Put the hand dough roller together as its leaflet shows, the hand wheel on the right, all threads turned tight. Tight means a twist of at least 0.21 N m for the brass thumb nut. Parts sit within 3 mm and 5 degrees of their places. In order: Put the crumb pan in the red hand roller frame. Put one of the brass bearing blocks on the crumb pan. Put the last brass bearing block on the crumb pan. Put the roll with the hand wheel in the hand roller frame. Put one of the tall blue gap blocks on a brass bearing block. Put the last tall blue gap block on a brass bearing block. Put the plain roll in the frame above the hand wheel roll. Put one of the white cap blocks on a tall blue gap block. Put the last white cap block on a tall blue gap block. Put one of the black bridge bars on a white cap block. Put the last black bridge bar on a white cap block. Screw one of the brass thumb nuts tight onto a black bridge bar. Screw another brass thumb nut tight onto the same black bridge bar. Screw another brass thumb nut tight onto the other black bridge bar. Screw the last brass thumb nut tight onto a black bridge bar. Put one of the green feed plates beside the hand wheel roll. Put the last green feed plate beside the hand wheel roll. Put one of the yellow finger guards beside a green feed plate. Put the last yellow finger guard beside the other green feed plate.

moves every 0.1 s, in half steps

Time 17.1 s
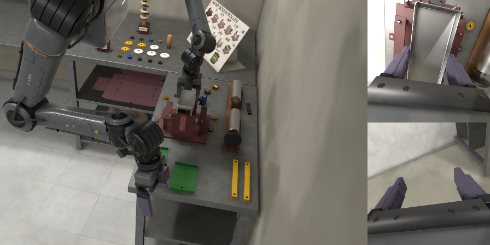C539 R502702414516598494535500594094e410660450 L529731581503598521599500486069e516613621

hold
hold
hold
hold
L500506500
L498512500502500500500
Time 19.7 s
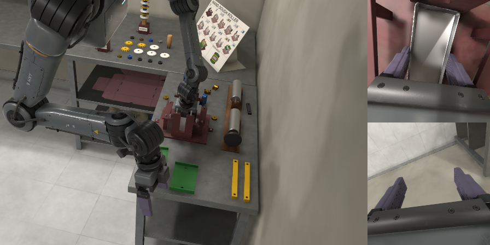C539 R502703414516598494535500594094e410660450 L529765581503597522599500486070e515634605

hold
L498502498498500500510
L498502498498500500507
hold
hold
hold
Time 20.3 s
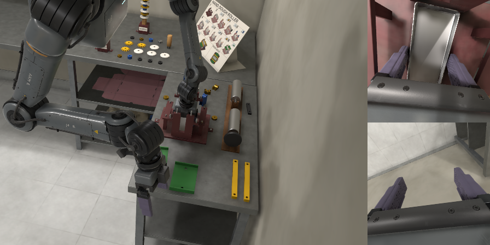C539 R502702414516598494535500594094e410660450 L529765580503597522599500486080e515634605

hold
L500498502
L500482502
L502462500
L504446503e508464528
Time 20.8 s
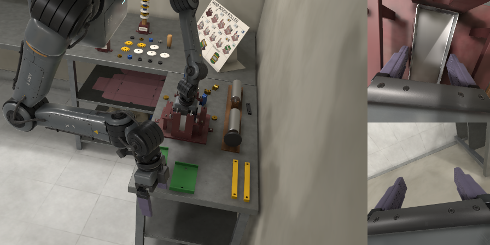C539 R502702414516598494534500594094e410660450 L529761580503598521599500486077e515631608

L504436503500498500500e508458532
L507426504500486502500e501456537
L513422507498470502462e496458538
L526432513496444501500e496464532
L535444519494420501500e492472527
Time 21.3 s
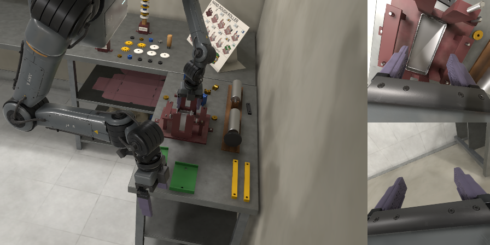C539 R502703414516598494535500594094e410660450 L532742582498598519600500510077e515620618

L538458522494412499500e489480522
L536472522494412499500e488486518
L534480523495410497500e489490516
L534486525495410497500
L529490528497412495500
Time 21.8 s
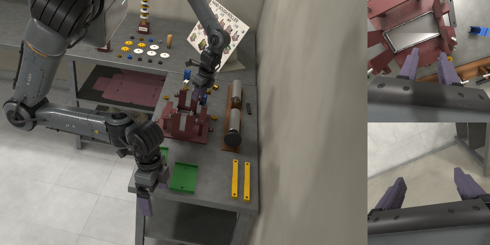C539 R502702414516598494535500594094e410660450 L542734588488599507558501582039e512616623

L528494530497412495500
L528498532497410493500
L526500534499410494500
L523504537501412494500
L521508539503412495500e485498511
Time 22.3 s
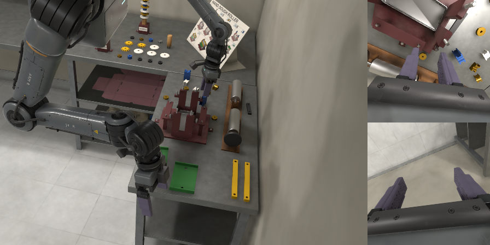C539 R502702414516598494535500594094e410660450 L549733598492600497477501597039e506616627

L518512542503410495500
L516516542503412495500
L512524543505418495500
L510530539507426497500
L507534528504448499500
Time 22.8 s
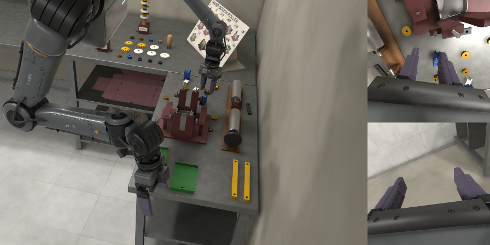C539 R502702414516598494535500594094e410660450 L553739610499600498414500551039e503619628

L503534515502470498500
L500522508
hold
L500500502500500498500
hold
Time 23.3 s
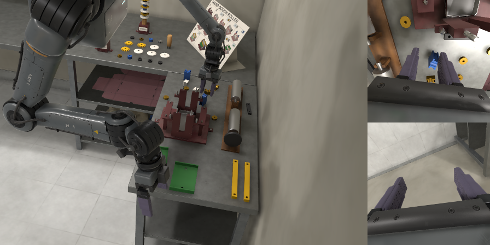C539 R502702414516598494535500594094e410660450 L554744612500600499408500538039e502622626

L500500500500500500500
hold
B500501500
B497508496
B492521490
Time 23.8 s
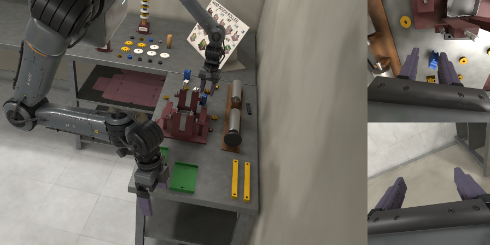C539 R502702414516598494535500594094e410660452 L554744612500600499408501539039e503622627

B487535484
B483545479
B481551477
B481552476
B483547478
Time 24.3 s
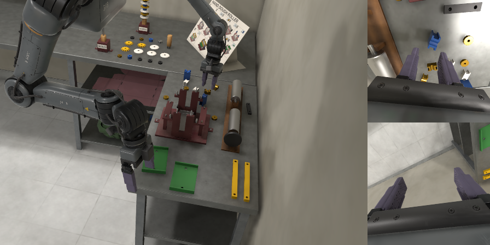C539 R489703436516598493542500591094e401660480 L557744629500600499411500546039e507622648

B486538482
B491525488
B496512495
B496508496
B491516491
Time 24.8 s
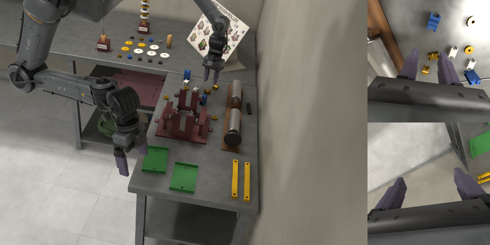C539 R484702447516598492546500589094e397660495 L560744637500600499413501550039e510622659

B483530484
B477542478
B475548475
B475548475
B477544477
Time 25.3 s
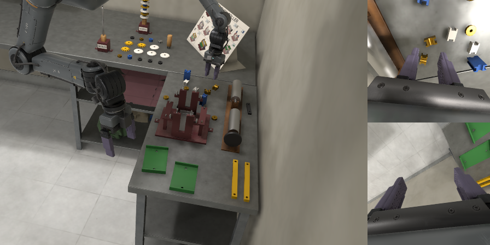C539 R471702469515598491553500585094e388660523 L562744652500600499417500556039e514622676

B481535481
B488523488
B495509495
hold
hold
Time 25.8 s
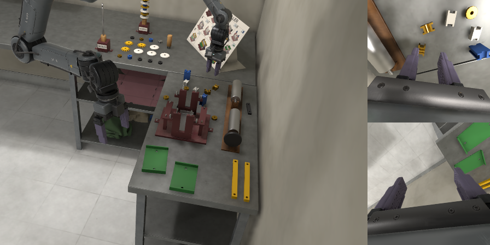C539 R465702479514598490556500583094e385660536 L563744658500600499420501560039e517622685

hold
hold
hold
hold
L507510504
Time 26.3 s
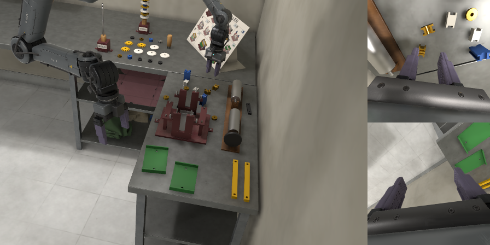C539 R465702479514598490556500583094e385660536 L563744658500600499420500560039e517622685

L514522509e498526481
L524536513e496542469
L527546518502500500500e504544452
L527550518
L528548514
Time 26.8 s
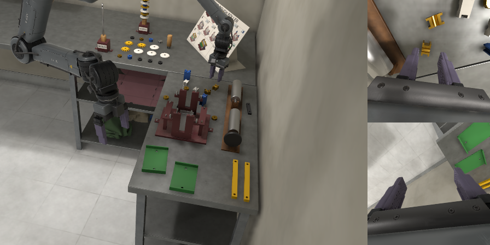C539 R465702479514598490556500583094e385660536 L570755663499600499420500560039e518632674

L518540510
L509528506
L503514505
hold
hold
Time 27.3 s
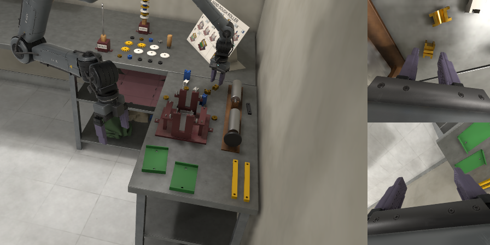C539 R465702479514598490556500583094e385660536 L572760663499600499420500560039e521637662

hold
L500514500502498498500
L496530499
L486538497500498500500e500526431
L494526501e498524430
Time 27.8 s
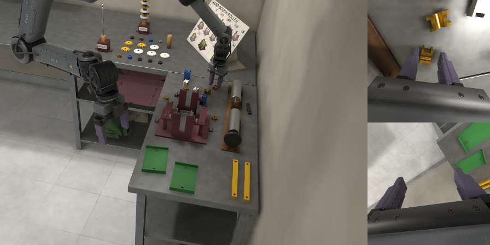C539 R465702479514598490556500583094e385660536 L570767663500600500419500558039e521641653

L512506502e498516449
L515498499500502498500e499506477
hold
L496502501500500500461
hold
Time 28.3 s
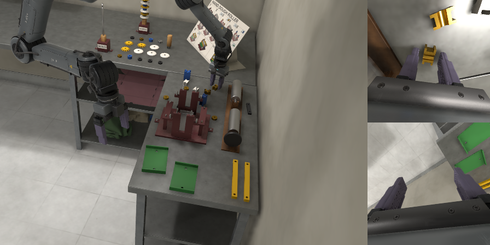C539 R465702479514598490556500583094e385660536 L572767663500600500419500559039e520643646

hold
hold
L500500500
hold
hold
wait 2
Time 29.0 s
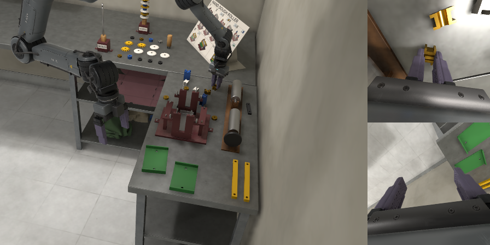C539 R465702479514598490556500583094e385660536 L572767664500600500419500559020e520643646

L498500500
L494496501e505486534
L498482498e508472569
L507470497e505470575
L517460479500504500500e503470564
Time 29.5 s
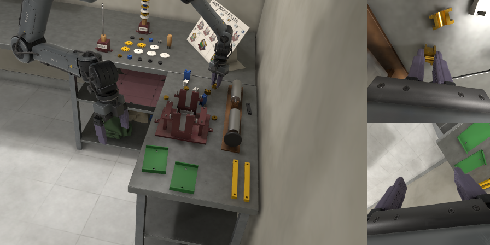C539 R465703479514598490556500583094e385660536 L572763663501600501419500559020e521638657

L522450453500510500500e507470546
L528444434500514500500e515470526
L530442424500516500500
L527444416500518502500
L524444415500518502500
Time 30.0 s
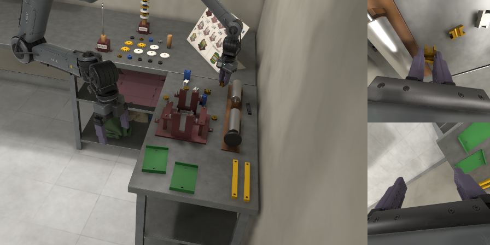C539 R465702479514598490556500583094e385660536 L579748645501600501428500569020e525631663

L520446412498518500500
L516446413500520500500
L510446412500520502500
L507446407500522502500
L500448410500522500500e523480470
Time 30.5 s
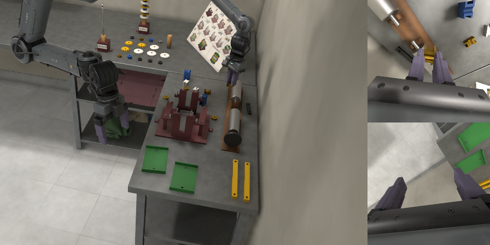C539 R465702479514598490556500583094e385660536 L583733621500600500442500582020e531626657

L494448411500522500500
L485448413500524500500
L475450411500524502500
L467452414500524502500
L460454416500526500500
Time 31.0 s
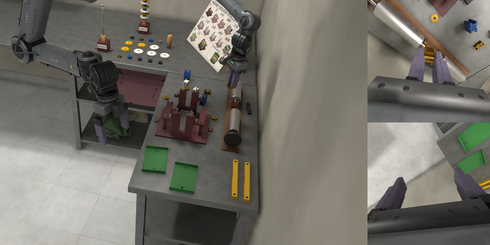C539 R465702479514598490556500583094e385660536 L578719596500600500462500593020e535622649

L451458421500526500500
L440464424500524502500e508494471
L433468429500524502500e508494471
L426472432500526500500e508490469
L419482436500524500500e511486466
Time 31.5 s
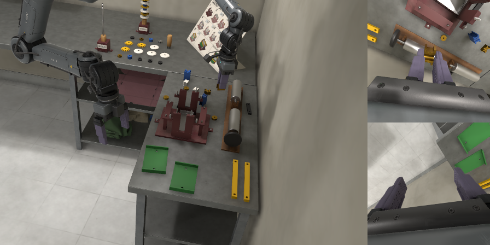C539 R465702479514598490556500583094e385660536 L561709576500600500486500599020e538621641

L416490442500524500500e512482464
L412502449500522502500e504496462
L409512455500520502500
L410530459500520500500
L417550467500518500500
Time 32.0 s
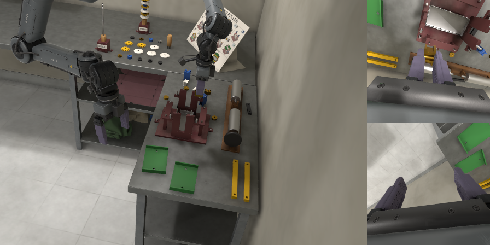C539 R465702479514598490556500583094e385660536 L537712562500600500507500600020e537622631

L435566477500512502500
L458574485500508500500
L477566491500506500500
L491550496
L500530500
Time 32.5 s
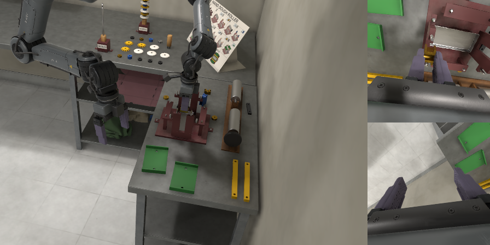C539 R465702479514598490556500583094e385660536 L526729558500600501515500599020e531631625

hold
hold
hold
hold
L500506500
L500512500
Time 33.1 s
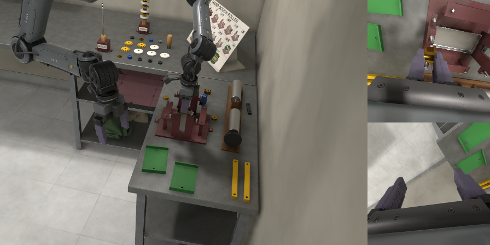C539 R465702479514598490556500583094e385660536 L526731558500600500515500599020e531632625

L500512500498500498500
L500512500
L502516502
L500522500
L500532500
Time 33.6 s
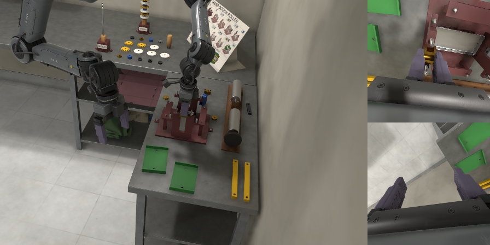C539 R465702479514598490556500583094e385660536 L526736558501600500515500599020e529634625

L500540500
L500544500
L498546500
L500542500
L500532498
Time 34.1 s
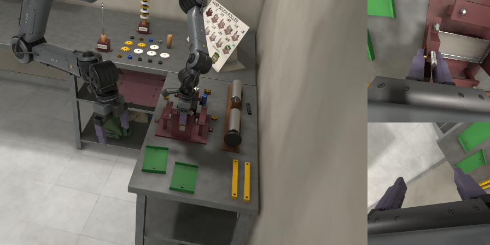C539 R465702479514598490556500583094e385660536 L526748558501600500515500599020e525639621

L500520500
L500512500
L500508500
L500508500
hold
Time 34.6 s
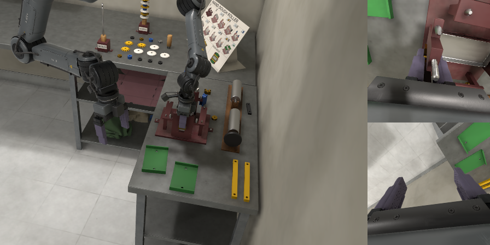C539 R465702479514598490556500583094e385660536 L526752558501600500514500599020e523640620

hold
hold
L500500500500500500510
L500500500500500500507
hold
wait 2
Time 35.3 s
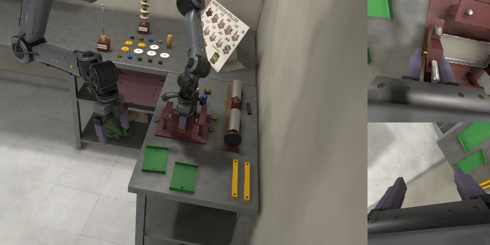C539 R465702479514598490556500583094e385660536 L526752558501600500515500599028e523640620

hold
L500490500
L500472500
L502454500
L502440500e525476515
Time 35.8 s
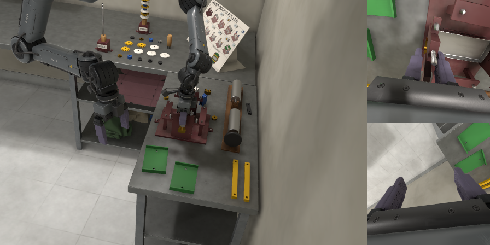C539 R465702479514598490556500583094e385660536 L526745558501600499514500599027e525639622

L502434500e526472513
L502432500e522474515
L505430513502500502512e523474525
L515426536e528468544
L524436562e525466566
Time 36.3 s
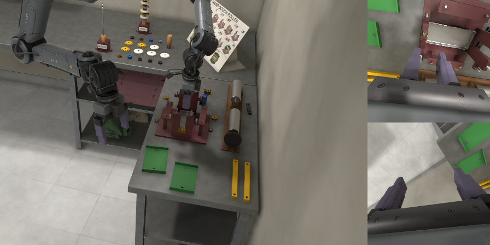C539 R465702479514598490556500583094e385661536 L528725563501600500515500599039e532631630

L530456584500498500500
L534480595
L535494599
L537504599
L537512599502498500500e489474582
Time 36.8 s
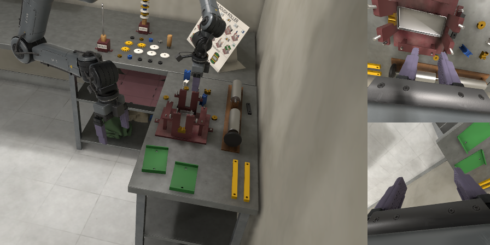C539 R465702479514598490556500583094e385660536 L538721590501600500513500599039e533624655

L537518599e487474575
L535522597500498502500
L535528597
L536532595500498500500
L534534593
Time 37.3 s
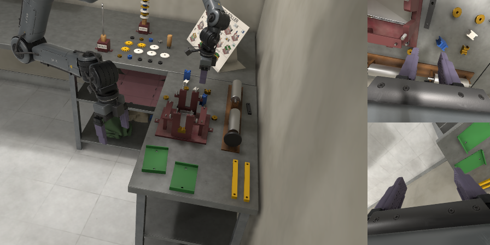C539 R465702479514598490556500583094e385660536 L547728614500600500512500599039e528618673

L534538593
L534544591500498500500e484492527
L531550588e489498516
L530556584
L529564579
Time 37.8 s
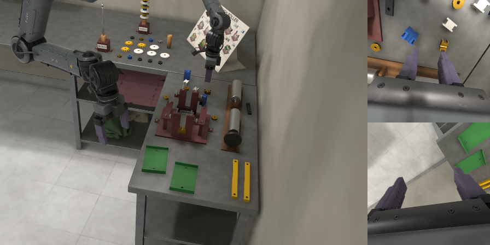C539 R465702479514598490556500583094e385660536 L556741639499600500511500599039e523618680

L525570568
L520574551500498500500
L512566533
L505552515
L501532506
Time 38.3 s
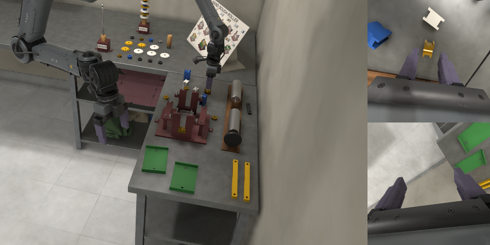C539 R465702479514598490556500583094e385660536 L560760652499600500510500599039e522629672

L502512500500500498500
L500502500
hold
hold
L500512498
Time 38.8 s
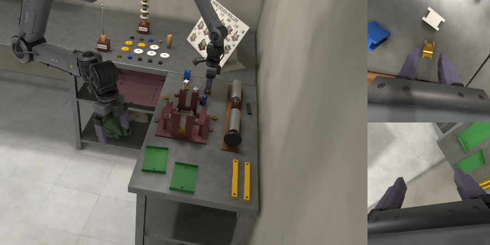C539 R465702479514598490556500583094e385660536 L560761652500600500510500599039e522630671

L500524498
L499530496
L500526498
L500514500
hold
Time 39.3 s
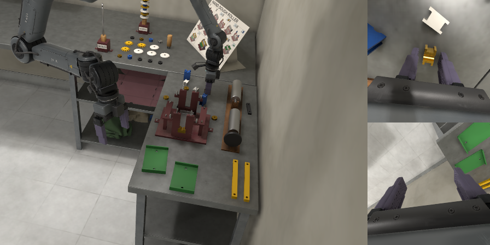C539 R465702479514598490556500583094e385660536 L560767651500600500510500599039e521635665

hold
L500500500500500500461
hold
hold
hold
hold
